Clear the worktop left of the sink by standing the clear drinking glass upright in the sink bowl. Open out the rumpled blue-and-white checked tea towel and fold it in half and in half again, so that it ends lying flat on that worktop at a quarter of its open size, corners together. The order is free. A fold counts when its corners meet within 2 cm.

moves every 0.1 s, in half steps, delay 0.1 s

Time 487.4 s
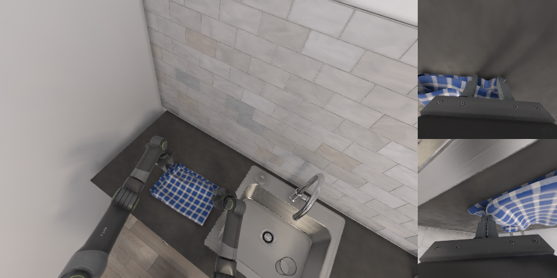C556 R525765351464573558415501447002e529734247 L462772385514599491553500585043e429721321

L499496494500500500500
hold
hold
hold
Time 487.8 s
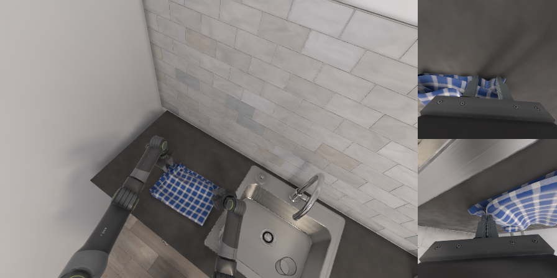C556 R525765351464573558415501447002e529734247 L462772385514598490553500585032e429721321

L500498496500500500490
L500498496500500500490
L499496494500500500497
hold
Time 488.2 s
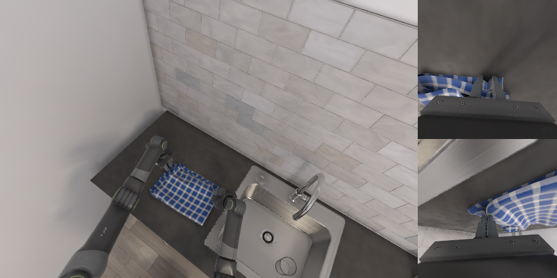C556 R525765351464573558415501447002e529734247 L462772385514598490553501585020e429720321

hold
hold
L500498496500500500491
hold
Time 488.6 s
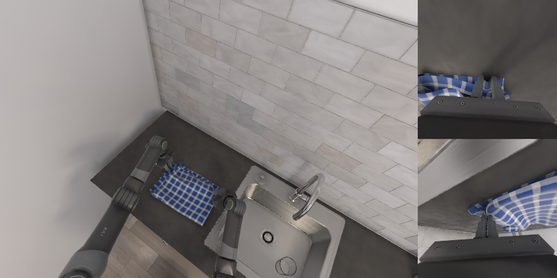C556 R525765351464573558415501447002e529734247 L462772385514598490553501585011e429720321

L501496493502500499503
hold
hold
L500496496
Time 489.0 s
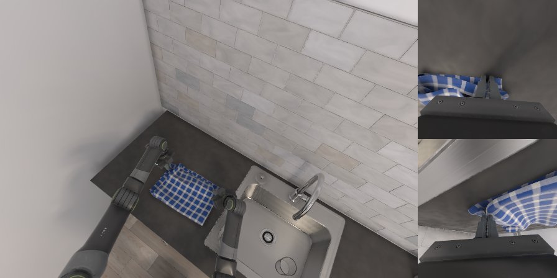C556 R525765351464573558415501447002e529734247 L462772385515598491553500585009e428721320

L500496496500500500495
hold
hold
hold
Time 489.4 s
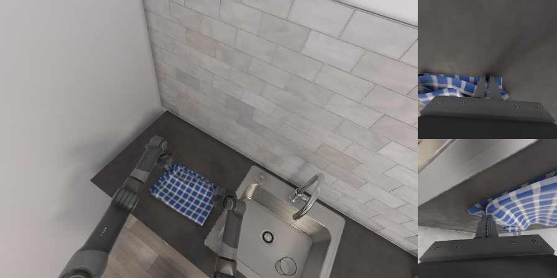C556 R525765351464573558415501447002e529734247 L462772385515598491553500585005e428721321

hold
hold
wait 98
L501484493496496491500
L501474493488492481500
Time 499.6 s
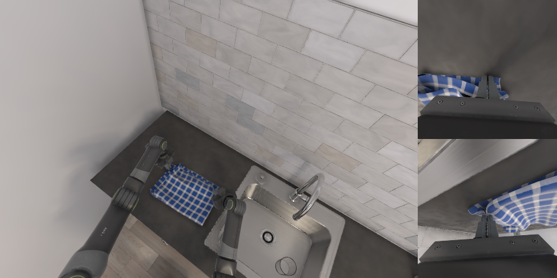C556 R525765351464573558415501447002e529734247 L462772385516598490553500585003e428721321

L501470493487490478500
L503470492488490477500
L503470492488490477500
L503472492489492478500
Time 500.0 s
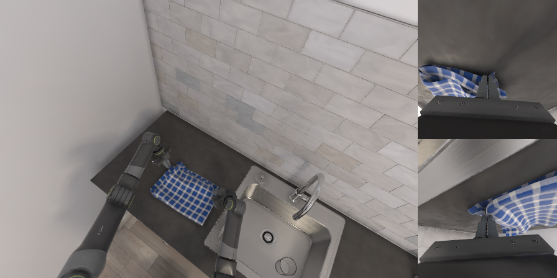C556 R525765351464573558415501447002e529734247 L462766385533593483546500589003e425717322

L501480493494496487500
hold
hold
hold
hold
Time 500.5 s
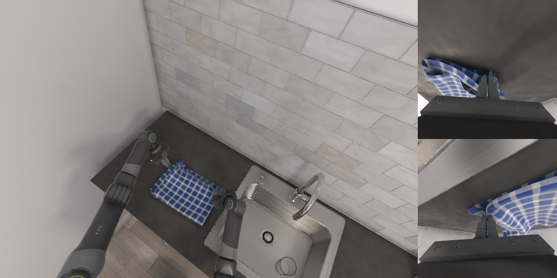C556 R525765351464573558415501447002e529734247 L463763384541589480544500590003e422715323

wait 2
R500506496 L504500494513498505500
R501514497 L506504495525498510500
R499518498 L509504496528500511500
R502516499 L510502497529500510500
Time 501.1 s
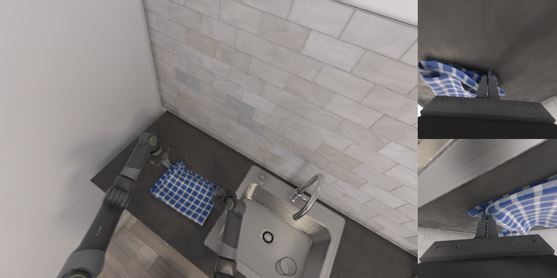C556 R525767351464573558415500447002e529734247 L463764384537592489543494590003e419722321

R502512499 L509506496529500510500
R501506497500500500510 L507506496526500512500
R500504496500500500507 L507506496516500510500
R501504497500500500515 L505506497505500506500
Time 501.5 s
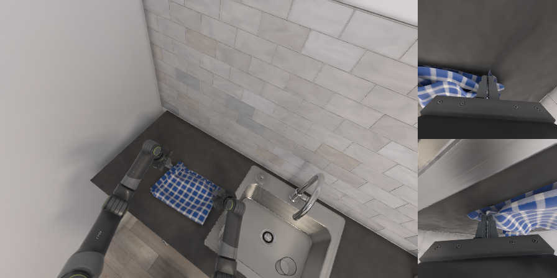C556 R525770352464573558415501447002e529733248 L465765384529595509545478587003e417731315

L503508496501500506500
R503504496498500501524 L504508494501500506500
R504502498 L504506494502498508500
R505502497499500498527 L502504495502498508500
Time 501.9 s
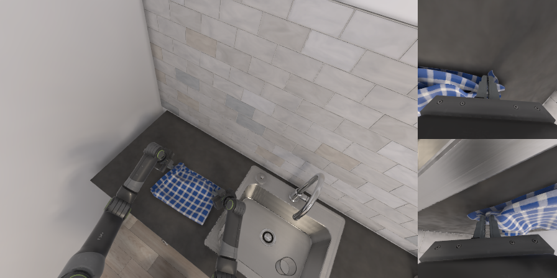C556 R525770352464573558415500447008e530733248 L466767384524596511546478586003e419733314

R508502498 L502502495
R508502498500500500513
R506502499
R505502497
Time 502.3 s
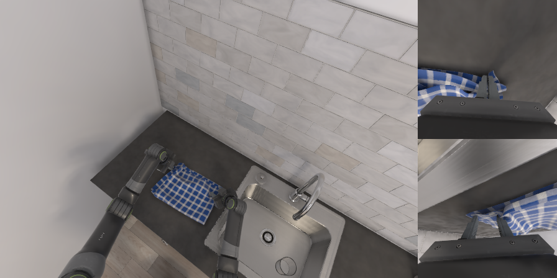C556 R526770353464573558415500447043e531731249 L466768383521597512546479586003e421733314

R508502498
hold
hold
R503502496
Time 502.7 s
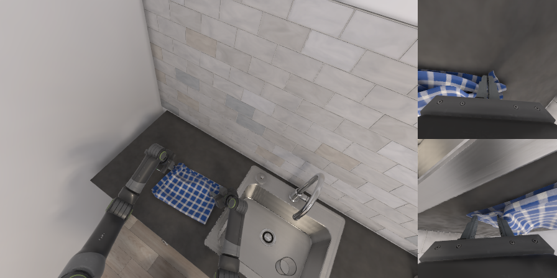C556 R527770354464573558415500447043e531730249 L466768383521597512546479586003e421733314

hold
R502502495
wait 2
L502498499
hold
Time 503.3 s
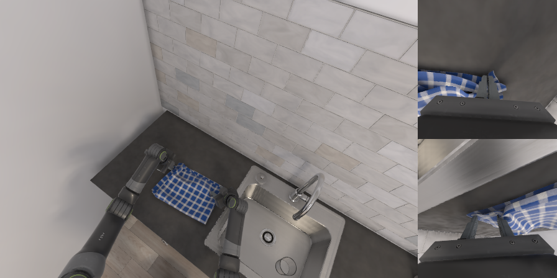C556 R528770354464573558415500447043e532730249 L466768383521597512546479586003e421733314

L502498499
hold
hold
L500502496497500508500
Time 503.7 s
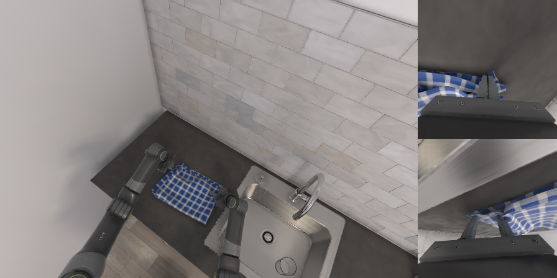C556 R528770354464573558415500447043e532730249 L466768384521597512546479586003e421733314

L502506495492500515500
L504506494488500517500
L502508495488500517500
L500508496482500518500
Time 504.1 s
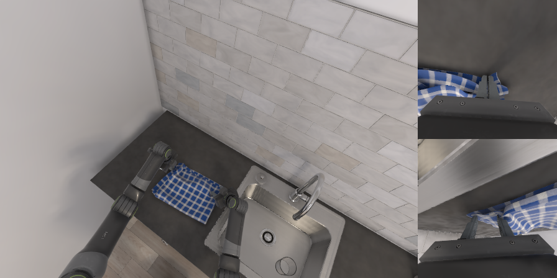C556 R528770354464573558415500447043e532730249 L467770384510599505547490587003e427730316

L499506494476502519500
L501504493482502513500
L501504493494500505507
L499504494
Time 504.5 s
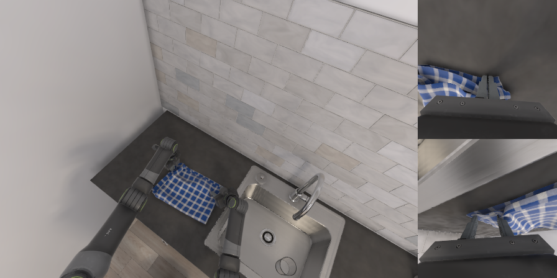C556 R528770354464573558415500447043e532730249 L467772383500600492549508587003e437719320

hold
hold
L497502495500500500507
L496502497
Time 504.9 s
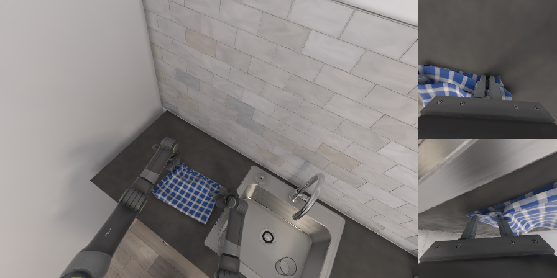C556 R528770354464573558415501447043e532730249 L467772383500600492548508587015e438718320

L494502501500500500508
L492502502
L493502504501498502507
L495502503
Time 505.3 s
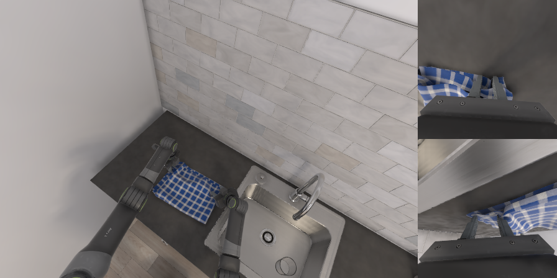C556 R528770354464573558415501447043e532730249 L466772384500600491549508587030e438717320

L496502500500500500506
L496502500
L496502500500500500507
L496502500
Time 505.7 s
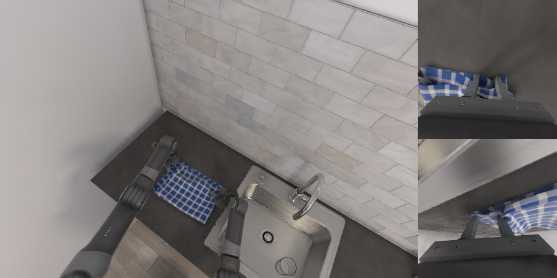C556 R528770354464573558415501447043e532730250 L465772386500600491549508587042e439714321

L497502499
L498502496
hold
L499502494
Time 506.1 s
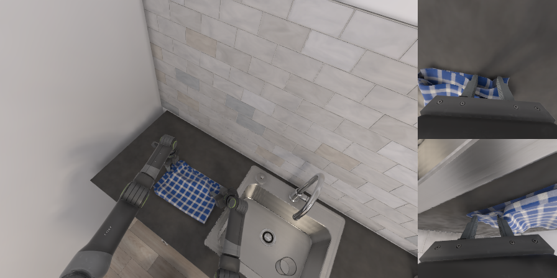C556 R528770354464573558415501447043e532730250 L465772387500600491549508587043e441710322

hold
hold
hold
L494486492505498497500
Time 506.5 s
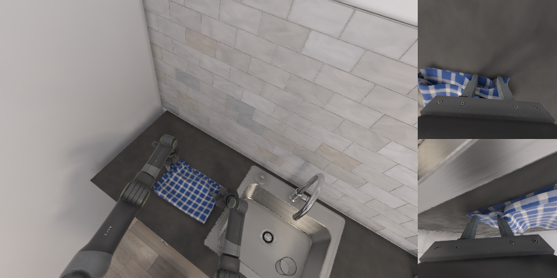C556 R528770354464573558415501447043e532730250 L466772387500600491549508587043e441709323

L493470490510494493500
L494468492508488489500
L501474497505482487500
L506482499503474487500
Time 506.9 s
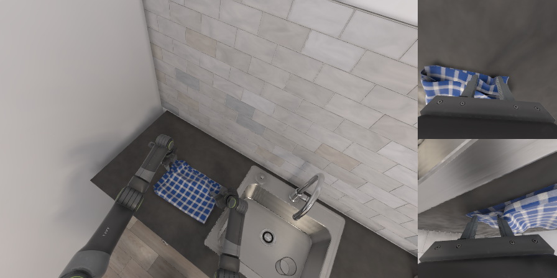C556 R528770354464573558415501447043e532730249 L465767387506600497543500590043e434719321

L506488499503470487500
L504490500502468486500
L507490501500468487500
L510492502500468487500
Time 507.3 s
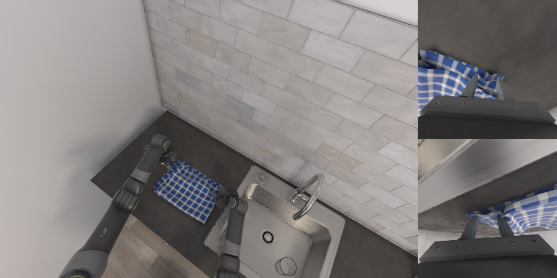C556 R528770354464573558415501447043e532730249 L466764388517598501518495598043e428722320

L510492502502468486500
L507492501502468486500
L507490501500468487500
L508490503500470487500
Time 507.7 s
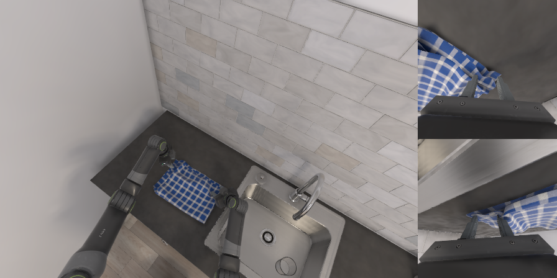C556 R528770354464573558415501447043e532730249 L468763389526596507495494600043e425724319

L510492502502470486500
L510492502502468486500
L507492501500468487500
L508490503500468487500
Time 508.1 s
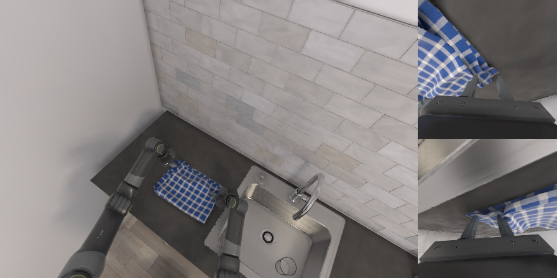C556 R528770354464573558415501447043e532730249 L470761390533593515471495595043e421728318

L508492503500468487500
L508490503502470486500
L507492501503472487500
L504494500501482493500
